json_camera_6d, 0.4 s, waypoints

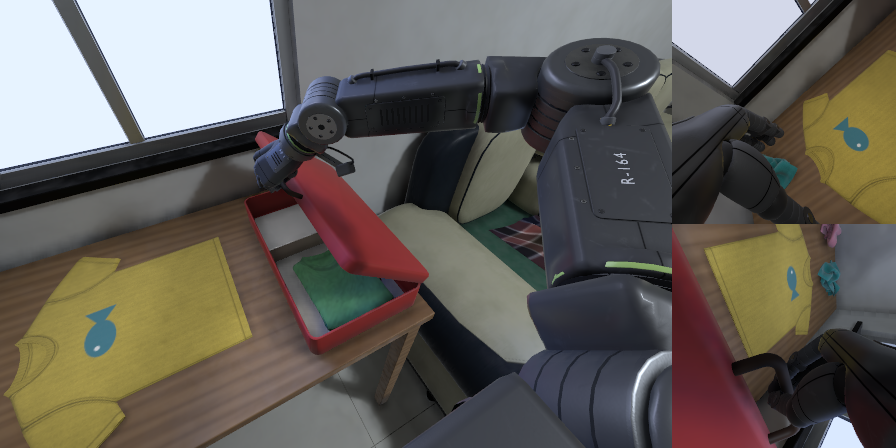R -107 -82 572, -10 8 99, -85 52 -13, 0, tips 14 36 102, 18 43 103, 4 47 104, -11 47 103, -24 45 92. L -492 133 263, 0 71 71, 47 62 -62, 81, tips 13 10 103, 18 -89 104, 3 -90 105, -11 -90 102, -24 -88 86. Base. Head -28 45. Camera 629, 0 -71 -71
{"right": {"position": [-0.107, -0.082, 0.572], "rotation": [0.524, 0.852, -0.014, -0.846, 0.518, -0.125], "gripper": 0.000, "thumb": [0.014, 0.036, 0.102], "index": [0.018, 0.043, 0.103], "middle": [0.004, 0.047, 0.104], "ring": [-0.011, 0.047, 0.103], "little": [-0.024, 0.045, 0.092]}, "left": {"position": [-0.492, 0.133, 0.263], "rotation": [0.883, -0.332, 0.330, 0.469, 0.625, -0.625], "gripper": 0.081, "thumb": [0.013, 0.010, 0.103], "index": [0.018, -0.089, 0.104], "middle": [0.003, -0.090, 0.105], "ring": [-0.011, -0.090, 0.102], "little": [-0.024, -0.088, 0.086]}, "base": [0.000, 0.000, 0.000], "head": [-0.488, 0.785]}

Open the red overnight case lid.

{"right": {"position": [-0.066, -0.126, 0.558], "rotation": [0.489, 0.872, -0.019, -0.861, 0.479, -0.172], "gripper": 0.000, "thumb": [0.015, 0.053, 0.094], "index": [0.017, 0.036, 0.100], "middle": [0.004, 0.043, 0.102], "ring": [-0.011, 0.043, 0.101], "little": [-0.024, 0.045, 0.092]}, "left": {"position": [-0.492, 0.133, 0.262], "rotation": [0.883, -0.332, 0.331, 0.469, 0.626, -0.623], "gripper": 0.081, "thumb": [0.013, 0.010, 0.103], "index": [0.018, -0.089, 0.104], "middle": [0.003, -0.090, 0.105], "ring": [-0.011, -0.090, 0.102], "little": [-0.024, -0.088, 0.086]}, "base": [0.000, 0.000, 0.000], "head": [-0.486, 0.786]}
